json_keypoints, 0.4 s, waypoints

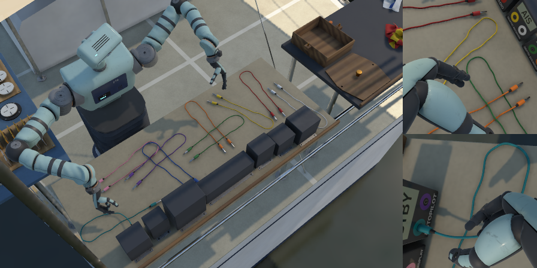R 627 -292 106, 70 55 -45, 0 -64 -77, 18, tips 13 18 104, 13 62 105, 6 36 63. L 438 421 218, 56 -66 -50, -17 -68 71, 81, tips 13 10 103, 18 -89 104, 3 -90 105. Base. Camera 1364 -318 1628, -45 30 -84, 60 80 -3
{"right": {"points": [542.2, -358.0, 160.9, 626.5, -280.0, 121.0, 626.7, -304.6, 91.7], "thumb": [12.7, 18.1, 104.2], "index": [12.6, 61.5, 104.8], "middle": [5.5, 36.5, 62.6]}, "left": {"points": [371.0, 500.3, 278.6, 429.7, 386.8, 254.1, 447.0, 455.7, 182.8], "thumb": [12.7, 10.3, 103.3], "index": [17.8, -89.1, 104.2], "middle": [3.5, -89.6, 105.2]}, "base": [0.0, 0.0, 0.000]}

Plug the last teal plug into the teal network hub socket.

{"right": {"points": [539.9, -358.4, 162.4, 624.1, -280.3, 122.5, 624.3, -305.0, 93.1], "thumb": [12.6, 18.2, 104.2], "index": [12.9, 61.9, 105.1], "middle": [5.5, 36.9, 61.9]}, "left": {"points": [368.1, 499.8, 279.8, 426.8, 386.3, 255.5, 444.3, 455.2, 184.2]}, "base": [11.3, 1.1, 0.002]}
